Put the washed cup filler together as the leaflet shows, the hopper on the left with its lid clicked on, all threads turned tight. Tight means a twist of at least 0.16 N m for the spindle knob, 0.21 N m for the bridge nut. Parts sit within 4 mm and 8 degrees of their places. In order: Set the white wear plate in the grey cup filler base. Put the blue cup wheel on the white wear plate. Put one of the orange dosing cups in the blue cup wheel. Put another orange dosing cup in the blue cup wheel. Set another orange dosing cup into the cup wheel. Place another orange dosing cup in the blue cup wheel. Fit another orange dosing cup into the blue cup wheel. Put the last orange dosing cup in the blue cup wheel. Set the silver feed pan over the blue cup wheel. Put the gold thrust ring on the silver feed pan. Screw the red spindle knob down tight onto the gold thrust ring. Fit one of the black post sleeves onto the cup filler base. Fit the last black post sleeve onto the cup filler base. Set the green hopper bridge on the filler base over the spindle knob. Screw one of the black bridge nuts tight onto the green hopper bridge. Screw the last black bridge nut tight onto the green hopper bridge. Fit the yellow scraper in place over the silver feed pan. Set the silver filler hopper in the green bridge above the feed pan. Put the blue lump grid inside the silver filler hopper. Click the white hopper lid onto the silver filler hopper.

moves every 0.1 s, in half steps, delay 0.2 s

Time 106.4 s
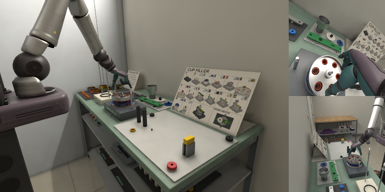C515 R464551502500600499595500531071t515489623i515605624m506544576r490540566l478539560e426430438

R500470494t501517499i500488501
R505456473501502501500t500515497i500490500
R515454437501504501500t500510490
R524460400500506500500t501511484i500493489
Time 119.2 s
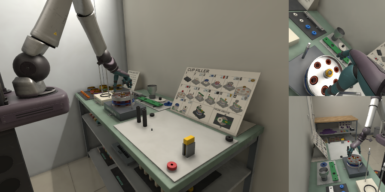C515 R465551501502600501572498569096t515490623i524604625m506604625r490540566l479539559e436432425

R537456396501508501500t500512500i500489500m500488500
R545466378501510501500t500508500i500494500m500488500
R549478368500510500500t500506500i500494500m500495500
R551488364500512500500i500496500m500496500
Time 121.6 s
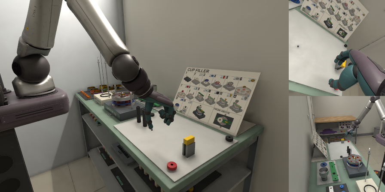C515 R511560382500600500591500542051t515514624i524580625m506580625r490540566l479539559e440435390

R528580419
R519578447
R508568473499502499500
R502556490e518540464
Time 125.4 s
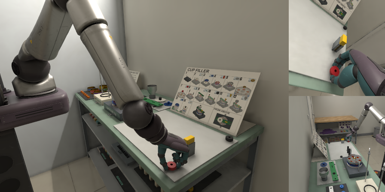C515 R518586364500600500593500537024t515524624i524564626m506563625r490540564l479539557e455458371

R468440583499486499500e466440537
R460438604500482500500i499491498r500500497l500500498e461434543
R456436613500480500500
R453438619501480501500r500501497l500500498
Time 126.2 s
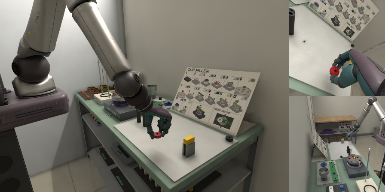C515 R509571387500600500587500549024t515524624i524563626m506563625r491541558l479540552e445441384

R450448624500478500500
R450450624500478500500r500501499l500501499
R450450624501478501500
R451452626501478501500
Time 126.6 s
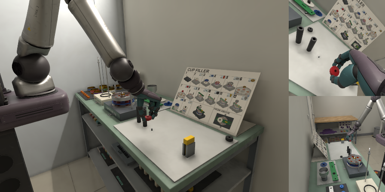C515 R500561409500600500580500560024t515524624i524563626m506563625r490541557l478541551e437433393

R451454626501478501500
R451456626500478500500
R451456626501478499500
R450458627501478499500
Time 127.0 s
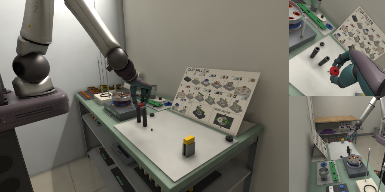C515 R492553429500600500572500570024t515524624i524563626m506563625r490542556l478542551e429427402

R450462627501478501500
R450464627501478501500
R450466627501478501500e474492530
R448470629501478499500e481496529
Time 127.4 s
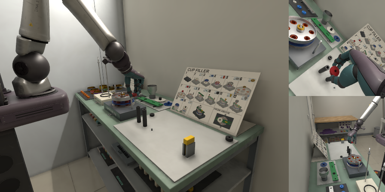C515 R485547450500600500563500578024t515524624i524563626m506563625r490542556l478542551e422423409

R450474630501478499500e489498532
R448480631501478499500e496502539
R448488631501478501500e507506545
R448500631501476501500e518512551
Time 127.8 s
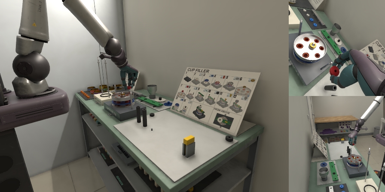C515 R477542471500600500553500585024t515524624i524563626m506563625r490542556l478542551e418422414

R453520619500478500500e537520553
R459542602500482500500
R470556576501488499500
R482558545503492500500
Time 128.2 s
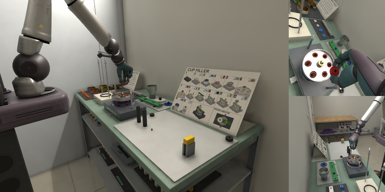C515 R468542492499600500541500591024t515524624i524563626m506563625r490542556l478542551e420424423

R491544520
R497524506
hold
R499502499
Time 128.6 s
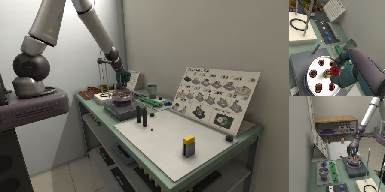C515 R465550502500600500536500593024t515524624i524563626m506563625r490542556l478542551e432430426

hold
hold
R499500496499500499500
R497504494
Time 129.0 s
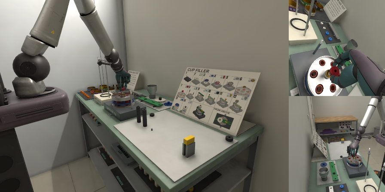C515 R465552502500600501536499593024t515524624i524563626m506563625r490542556l478542551e435431425

R497512494497500497500
R500518494
R500522497
R500522497
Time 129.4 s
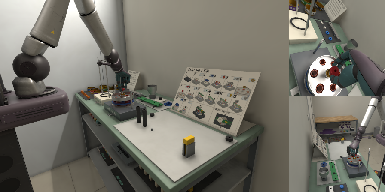C515 R464553502500600500536500593024t515524624i524563626m506563625r490542556l478542551e436431425

R500516497t503517496r500501500
hold
hold
hold
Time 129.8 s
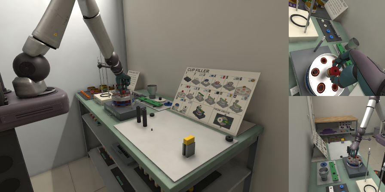C515 R465556502501600500536500593024t516525625i525564626m506563625r490542556l478542551e441434424

hold
R505500514t501508499i499495499m500496499
R505500528500500503500t500501500i500500501m500499500
R489498532t500499500i500503500m500503500
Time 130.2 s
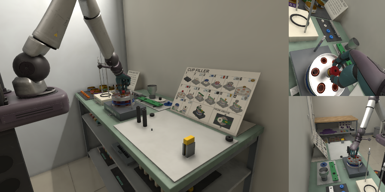C515 R465556502501600500536500593024t516525625i525564626m506563625r490543556l478542551e442435423

R467498526t500500499i500507500m500507500
R453498509t502503499i500510499m500509500r500499502l500499501
R454498489t502505499i500507499r500500504l501498505e515502466
R471498467t500503499i500503499r500499504l500499504e517502457
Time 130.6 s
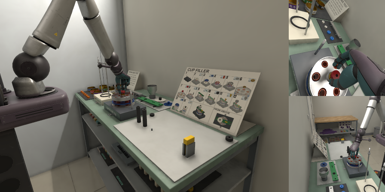C515 R462557506500600499536501593036t515516625i524567626m506566625r490543556l478542551e439434429

R490498454t499504500i499500500r500498506l501498504e516502452
R517500451r500498505l500499504e513500455
R537500457r500499504l500499504
R555500465
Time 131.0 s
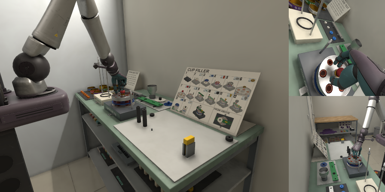C515 R458556501500600500536500593036t515521624i524572625m506572625r490541562l479539556e441434423

R566502474m498491499r500500502
R563502491m498487498l501500501
R551502507i498490499m499490498
R527500529i499490498m500499499
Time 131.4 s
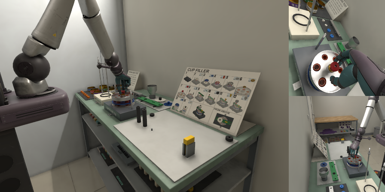C515 R466556498500600500535500594039t515522624i525580626m506573626r490540566l478539559e442435419

R504498543i500497499m501502500
R479498545i500501500
R459498541m500502501
R444498528
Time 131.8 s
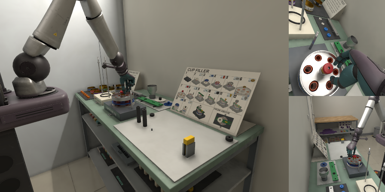C515 R470557502499600500536501593032t515523624i524569625m506570625r490540566l479539559e441435425

R434498515t505503500
R434498499t511506500
R447498484t513512500e512500466
R474500467t505507499e514500459
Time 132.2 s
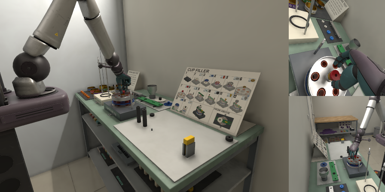C515 R463557505500600499536501593042t510514625i524571625m506571626r490540566l479539559e439434428

R497500453t500501500e513500455
R523500451t497499500
R541500456
R559500466m499495499
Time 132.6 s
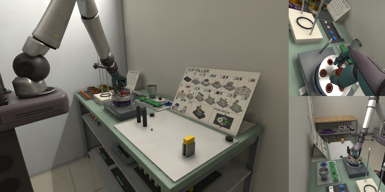C515 R458557502500600500536500593032t518524624i524571625m506572626r490540566l479539559e441434423

R567502478m499489497
R561502495t500499500m499486497
R546500511i498490499
R522498532i499491499m500500501
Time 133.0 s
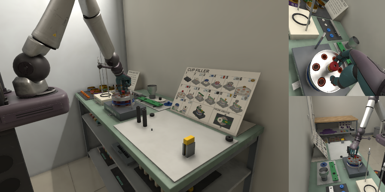C515 R467557497500600500535500594038t515523624i525579626m506572625r490540566l479539559e442435419

R499498542i500498500m500503501
R473500544i500501500
R456498538
R443498524
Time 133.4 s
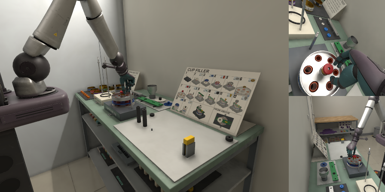C515 R470557501499600500536501593032t515522624i524569625m506570625r490540566l479539559e441435425

R432498512t506504500
R436498497t511508500
R452500482t510512500e509498469
R480500461t502504500
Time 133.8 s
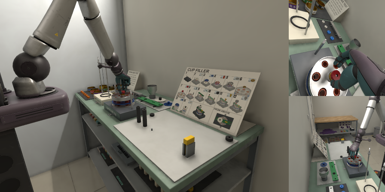C515 R462557505500600500536501593040t512516625i524571625m506571625r490540566l479539559e440435428

R503500453t499500500
R527498453
R545500460t498499500
R562500469t499499500
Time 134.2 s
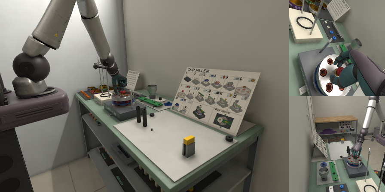C515 R458557501500600500536500593034t516523624i524571625m507574626r490540566l479539559e441434423

R566502479m498488497
R558502497m499487497
R542502515i498490499m500495499
R516500534i499493499m500501500
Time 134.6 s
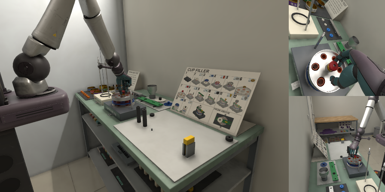C515 R467557497500600500535500594038t515522624i525578626m506571625r490540566l479539559e443435419

R493498545i500499500m500503501
R469498543
R452498537
R440498521i500501500
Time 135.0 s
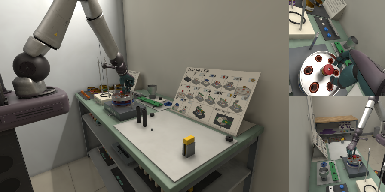C515 R470557502499600500536501593033t515522624i524570625m506571625r490540566l479539559e442435425

R432498509t507505500
R439498494t511510500e500496483
R458500476t509512499
R486500459t502503500
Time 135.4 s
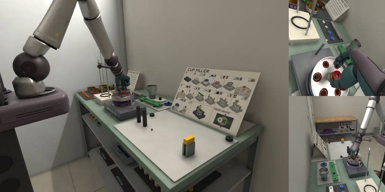C515 R461557505500600500536501593038t513518625i524571625m506571625r490540566l479539559e440435428

R509498451t499499500
R533498453t497498500
R549500459
R563502471m499492498
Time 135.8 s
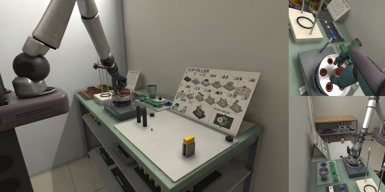C515 R458557501500600500536500593033t517524624i524571625m506573626r490540566l479539559e441434423

R566502485m499487497
R555502503i498492499m499487497
R536500521i498489499m500497499
R510498537i499495500m500502501
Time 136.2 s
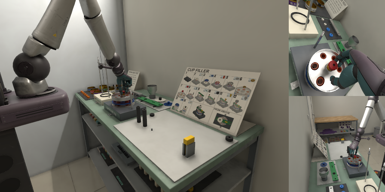C515 R466557497500600500535500594038t515523624i525579626m506572625r490540566l479539559e443435419

R487498545i500500501
R465498541i500502500
R449498534
R437498518
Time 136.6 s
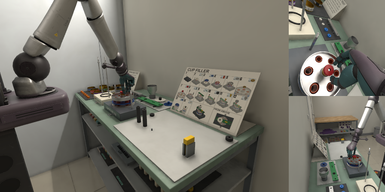C515 R469557503499600500536501593033t515522624i524570626m506571625r490540566l479539559e442435426

R432500507t509505501
R442500491t512510501e499496482
R465500472t507510500
R491500456t501502500
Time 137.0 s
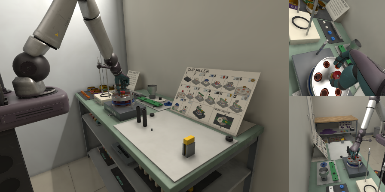C515 R461557505500600500536500593037t514519625i524571625m506571625r490540566l479539559e440435428

R514498451t498499500
R535498456
R553500461
R563502474m498491498
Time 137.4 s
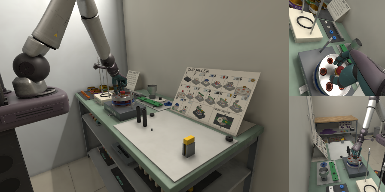C515 R458557501500600500535500594034t517523625i524571625m507574626r490540566l479539559e441434422

R564502486m498487497
R551502507i498491499m499489497
R530500526i498489499m500498500
R506498541i499496500m501502501
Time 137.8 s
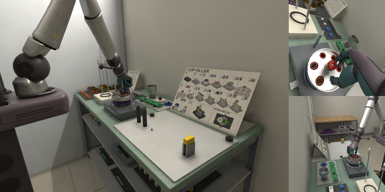C515 R468557497500600500536500593036t515522625i524576626m506570625r490540566l479539559e443435419

R486498543i500500501
R482498533
Rm500501500
hold
